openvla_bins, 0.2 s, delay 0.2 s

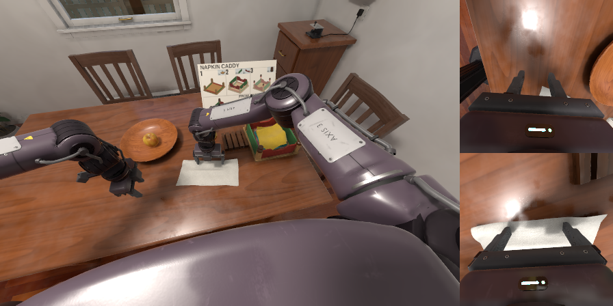R -96 43 750, -1 56 83, 100 1 0, 110. L -339 129 573, 0 55 83, -20 -82 54, 49. Base. Head -12 56. Camera 666, 0 -56 -83

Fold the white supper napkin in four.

128 128 129 128 128 128 254 128 128 128 128 128 128 114 128 128 128 128 128
